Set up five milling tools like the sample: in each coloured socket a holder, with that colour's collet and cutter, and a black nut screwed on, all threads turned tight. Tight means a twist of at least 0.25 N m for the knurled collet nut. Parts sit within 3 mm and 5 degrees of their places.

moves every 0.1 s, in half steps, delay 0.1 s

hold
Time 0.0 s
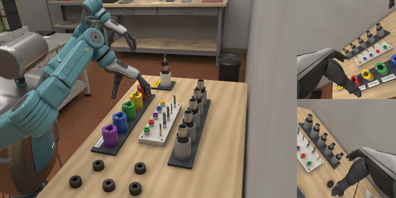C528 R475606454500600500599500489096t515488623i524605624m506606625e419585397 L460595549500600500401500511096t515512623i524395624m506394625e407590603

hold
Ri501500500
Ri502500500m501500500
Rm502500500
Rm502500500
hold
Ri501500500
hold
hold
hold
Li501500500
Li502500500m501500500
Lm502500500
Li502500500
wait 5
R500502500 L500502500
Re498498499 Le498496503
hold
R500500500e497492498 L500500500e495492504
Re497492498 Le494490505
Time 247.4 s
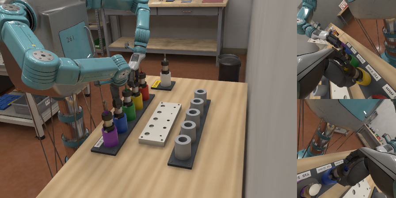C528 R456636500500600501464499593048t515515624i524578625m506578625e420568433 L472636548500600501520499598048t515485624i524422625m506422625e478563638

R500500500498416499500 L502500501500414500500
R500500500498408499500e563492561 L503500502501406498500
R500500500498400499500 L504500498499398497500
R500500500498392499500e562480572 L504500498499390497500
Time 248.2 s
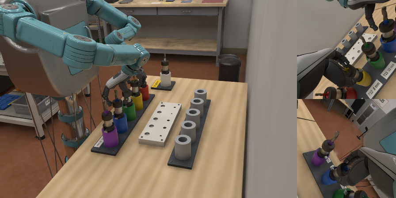C528 R456635500500600501403500476048t515515624i524578625m506577625e442563458 L472635548500600499406500533047t515485624i524422625m506423625e465595626

R500500500498466499500t500512500i500489500 L497502501503464499500t500488500i500512500m500511500
R500500500500486500500t500503499i499500500m500499499 L499502502503486499500t500497499i500500499m500501499
R502502501t501514496i499496499m500495497 Lt502485496i499503498m500505496
Rt502526492i498490497m500489495 Lt503474492i498509497m500511495
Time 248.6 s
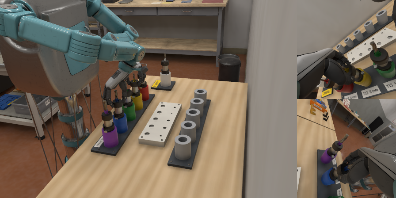C528 R456635500500600500411500455036t516522624i524572625m506572625e443562460 L472636548500600500401500510035t515478624i524428625m506428625e463599621

Rt502529491i499486497m500486495 Lt502480495i498509498m500509497
R500500500500520500500t502530491i498484496m500484495 L501500498500518500500t502480495i498511498m500512497
R500500500500550500500 L501500498500548500500
R500500500500580500500t502526492i498486496m500486495e480508462 L501500498500580500500e525442573
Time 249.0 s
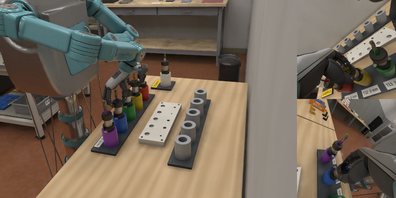C528 R456636500500600500406500465033t515523624i524571625m506571625e442563458 L472636548500600500402500519034t515477624i524428625m506428625e464596625

R500500500500600500500t502521494i498489497m500489496 L500502500500600500500
R500500500500610500500 L500502500500610500500t502476493i499511497m500512496
R500500500500612500500i498489498e447508429 L497502501501614503500t502473492i499513497m500513496
R500500500500608500500 L497502501501610503500t502470490i498514496m500515494
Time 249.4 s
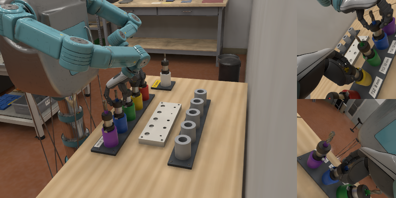C528 R456636500500600500407500536034t515523624i524571625m506571625e433565445 L472636548501600501440499580033t516477624i524429625m506429625e469579640

R500500500502600501500 L497502501499602502500m500515495
R500500500503594499500e439500438 L499502502499594502500e545424485
R500500500501586498500 L499502502499586502500
R500500500500580500500 L502502501502580501500
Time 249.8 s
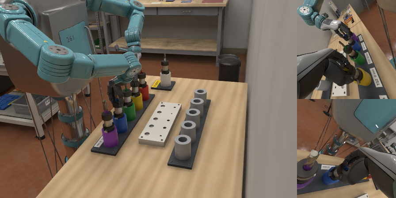C528 R456636500500600500461500592034t515523624i524571625m506571625e421565432 L472636548500600500516500599033t515477624i524429625m506429625e478564639

R500500500500580500500t502524493i498488497m500487496 L500502500502580501500
R500502500500582500500t502521495i498489498m500489497 L500502500502582501500
R500502500500582500500t502523493i498489497e457486470 L500500500499584502500
R499500502502582501500t502526492i498487497m499487496e454504478 L497502501499586502500
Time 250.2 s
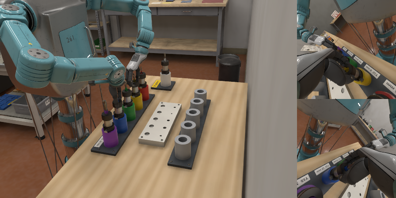C528 R456636500500600499519501598034t515522624i524571625m506571625e411564425 L472636548500600500568500573033t516477624i524429625m506429625e482563629

R499500502502582501500t503529491i498486496m499485495e441542486 L497502501500586500500
R499502502502584501500t503531490i498485496e435572499 L497502501503586499500
R500502500500592500500 L497502501503592499500
R500502500498600499500 L497502501500598500500
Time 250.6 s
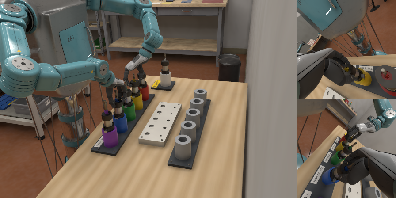C528 R456636500499600500573501569033t514523624i524570625m505571625e399575424 L472636547500600500598500518033t516477624i524429625m506429625e486564613

R502502501498608499500 L499502502500606500500
R502500501500612500500 L497502501501612498500e503486405
R503500499500614500500 L497502501501614498500e501474408
R503500499498614499500t504528491i498487496m500487495 L499502502501612498500t501473492i498513497m500513495
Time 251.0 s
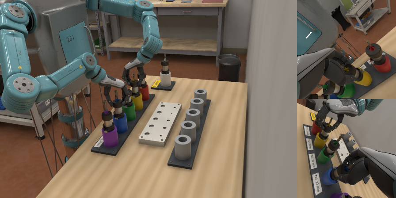C528 R456636500499600501600501497033t514522624i524570625m505570625e398592435 L472636547500600499582500443033t516477624i524429625m506429625e487562595

R500500500498594499500t502513497i499494499m500494498 L499500502503592499500t500488497i499506499m500506498
R500500500497564501500t499500500i500501500m500501500 L499500502503562499500t499500500i500499500m500499500
R500500500497512501500t500499500m500501500 L499502502501512498500t500501500
R500500500497462501500t500499500i500502500m500502500 L499502502499462497500t500501500i500498500m500498500e504502519
